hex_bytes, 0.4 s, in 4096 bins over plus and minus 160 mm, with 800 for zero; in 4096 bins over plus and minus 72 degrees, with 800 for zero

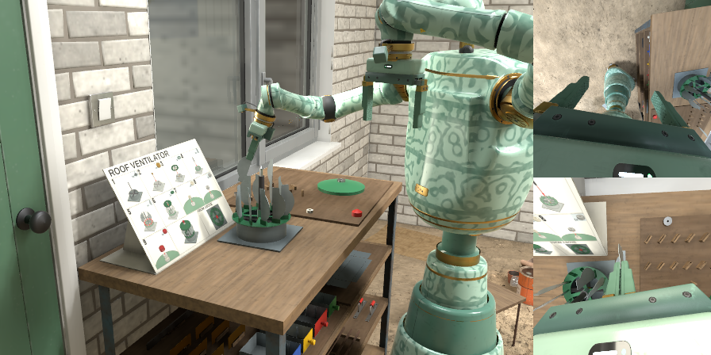R -54 412 1663, -34 94 9, 25 -1 97, 1. L 258 187 1080, 0 100 0, -69 0 72, 110. Base. Camera 621, 0 28 96, 100 0 0

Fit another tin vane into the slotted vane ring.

91E2E77C689684267BFFF800800800800800800000800800800
